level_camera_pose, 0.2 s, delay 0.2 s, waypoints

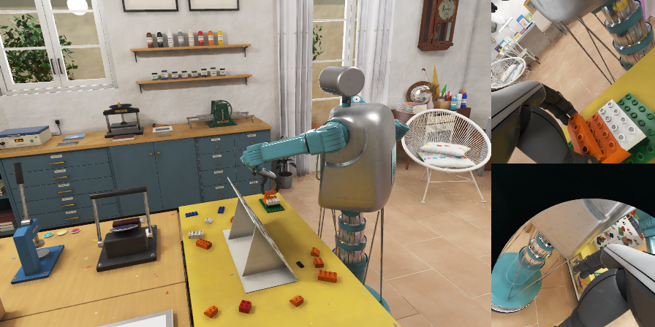R 585 466 1692, 0 100 0, -50 0 -87, 96, tips 15 -12 123, 21 106 124, 4 106 125. L 98 680 1501, 1 100 0, -96 1 -27, 59, tips 15 -9 125, 21 -83 125, 4 -83 125. Base. Camera 756, -2 33 95, 100 5 0
R646616673500600500450500413096t500500500i500500500m500500500 L525670625501600500404501473059t500500500i500500500m500500500 B500500500

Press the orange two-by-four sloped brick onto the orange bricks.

L524671628500600500403500476044t501485499i500510499m500505499
